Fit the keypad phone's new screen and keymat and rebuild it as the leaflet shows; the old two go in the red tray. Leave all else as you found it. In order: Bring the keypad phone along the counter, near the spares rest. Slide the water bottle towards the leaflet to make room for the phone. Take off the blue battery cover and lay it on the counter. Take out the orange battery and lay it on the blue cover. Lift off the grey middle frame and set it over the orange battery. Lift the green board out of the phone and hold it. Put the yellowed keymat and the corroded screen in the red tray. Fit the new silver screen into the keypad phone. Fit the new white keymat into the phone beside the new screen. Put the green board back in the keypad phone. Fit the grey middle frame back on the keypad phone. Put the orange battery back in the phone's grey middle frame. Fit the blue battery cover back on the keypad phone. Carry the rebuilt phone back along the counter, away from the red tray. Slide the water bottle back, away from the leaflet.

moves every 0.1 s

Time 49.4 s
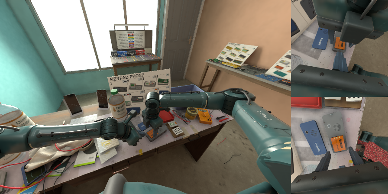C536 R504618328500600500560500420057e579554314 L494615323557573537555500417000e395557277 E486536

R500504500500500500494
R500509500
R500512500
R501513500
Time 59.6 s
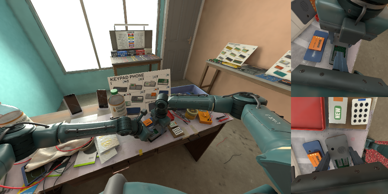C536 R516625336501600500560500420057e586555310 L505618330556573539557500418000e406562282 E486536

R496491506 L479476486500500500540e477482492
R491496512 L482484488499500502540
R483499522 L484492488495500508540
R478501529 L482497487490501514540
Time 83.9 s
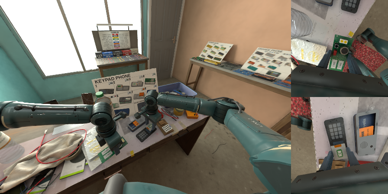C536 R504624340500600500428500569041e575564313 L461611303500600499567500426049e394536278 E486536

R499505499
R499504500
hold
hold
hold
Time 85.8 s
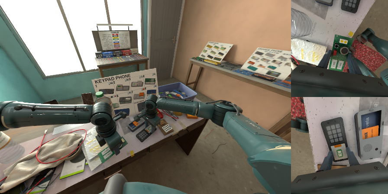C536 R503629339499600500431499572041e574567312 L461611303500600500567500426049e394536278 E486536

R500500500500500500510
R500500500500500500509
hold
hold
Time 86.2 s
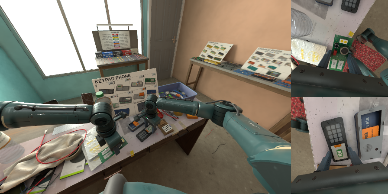C536 R503629339499600500431499572051e574567312 L461611303500600499567500426049e394536278 E486536

R500499500
R500494500
R501488500
R502484500
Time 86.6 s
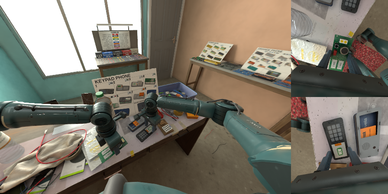C536 R503626339499600500431499572050e575566312 L461611303500600499567500426049e394536278 E486536

R502483500500499500506
R502488500500494500500
R502494500500487500500
R505498500500479500500
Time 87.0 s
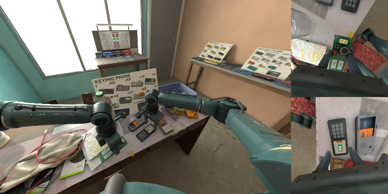C536 R504621339499600500421499561056e576564313 L461611303500600499567500426049e394536278 E486536

R509499500500471500500e508492500
R511500500500466500500
R511499500500463500500
R511499500500464500500
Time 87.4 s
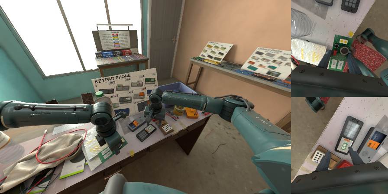C536 R509621339499600500401499514056e580561312 L461611303500600499567500426049e394536278 E486536

R510500500500466500500
R509500500500470500500
R508499500500474500500
R510499500501472500500e508493498
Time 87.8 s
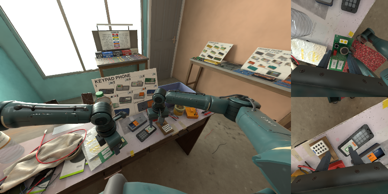C536 R513620339499600499405499469056e584559311 L461611303500600499567500426049e394536278 E486536

R512500500501467500500e508492498
R513500501500464500500e509494497
R512500500500463500500e508495497
R512499500501464500500
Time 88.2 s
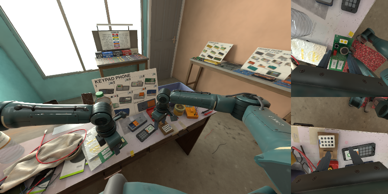C536 R519621340499600500435499424056e588556309 L461611303500600499567500426049e394536278 E486536

R512499500501466500500
R510500500500471500500
R508500500500474500500
R509499500501471499500
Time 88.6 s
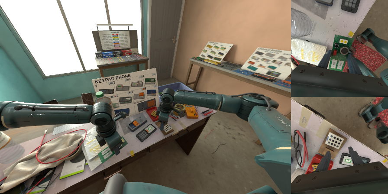C536 R523620340500600500474500403056e591555308 L461611303500600499567500426049e394536278 E486536

R510499501501466500500
R511500501500463500500
R512500500500463500500e508494496
R511499500501466500500e508493496
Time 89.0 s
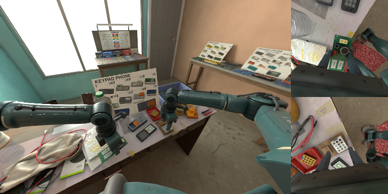C536 R528620340500600500529500404056e595553306 L461611303500600499567500426049e394536278 E486536

R509499500501471500500e506494497
R506500500500479500500e504497498
R504500500500487500500
R502500500500494500500
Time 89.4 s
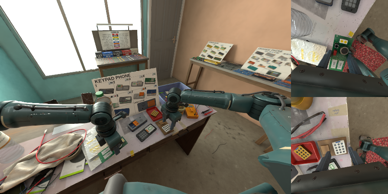C536 R530620340500600500554500416056e597552305 L461611303500600499567500426049e394536278 E486536

hold
hold
R500504500500500500494
R500508500
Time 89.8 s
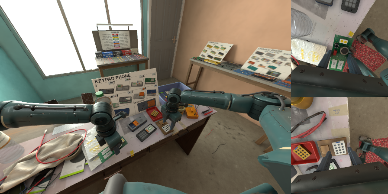C536 R530621340500600500555500416050e597552305 L461611303500600500567500426049e394536278 E486536

R500511500
R500512500
R500511500
R500508501
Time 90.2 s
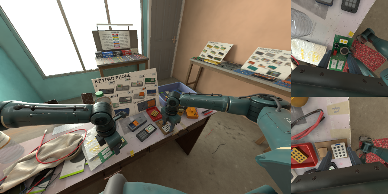C536 R530626340500600500555500416050e596554305 L461611303500600499567500426049e394536278 E486536

R500505500
R500503500
R500502500
hold
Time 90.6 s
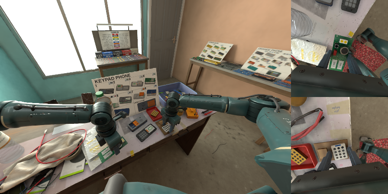C536 R530627340500600500555500416050e596555305 L461611303500600499567500426049e394536278 E486536

hold
hold
R499500500500500499488
hold
R500500500
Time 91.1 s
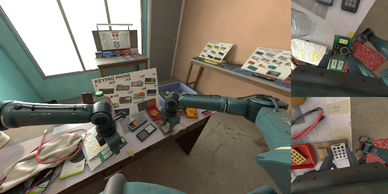C536 R530627340500600500555500416041e596555305 L461611303500600499567500426049e394536278 E486536

hold
R500498500
R500494500500500500496
R499489499
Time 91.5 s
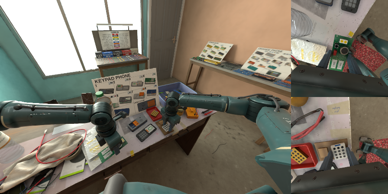C536 R530625340500600500555500416041e596554305 L461611303500600499567500426049e394536278 E486536

R496485499
R489483497500499500500
R478486494500497500500
R466489491500494500500
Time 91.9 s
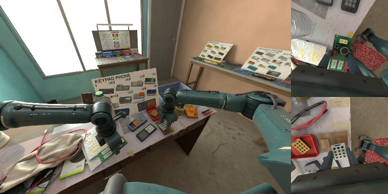C536 R523619338500600500557500418041e594553307 L461611303500600499567500426049e394536278 E486536

R457490489500493501500
R452493487499493501500e464500518
R451496487499493500500
R456501488500493500500
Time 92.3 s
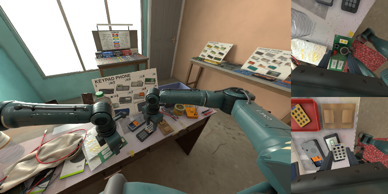C536 R502616332500600499566499425041e578553315 L461611303500600499567500426049e394536278 E486536

R464505490501493500500
R476511493500494501500
R488516497500496501500
R496517499500497500500
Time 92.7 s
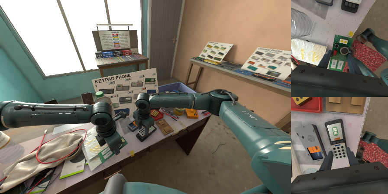C536 R493622330500600500572500430041e569556317 L461611303500600499567500426049e394536278 E486536

R499514500500499500500
R500509500
R500505500
R500503500
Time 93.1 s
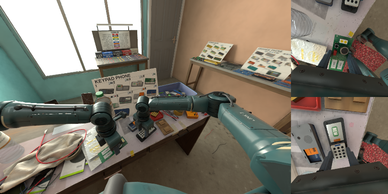C536 R493625330500600500572500431041e568559317 L461611303500600499567500426049e394536278 E486536

hold
hold
hold
R500501501501502500500
R500503501501503500500
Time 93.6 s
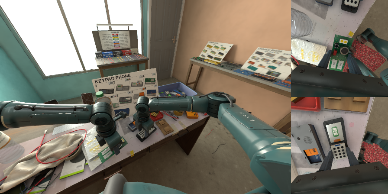C536 R493626330500600500571501429041e568559316 L461611303500600499567500426049e394536278 E486536

R500504500
R500504500
R500504500
R500504500
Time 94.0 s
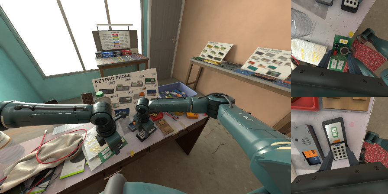C536 R493627330500600500570501429041e568560316 L461611303500600499567500426049e394536278 E486536

R500504500
R500503500
R500503500
R500503500
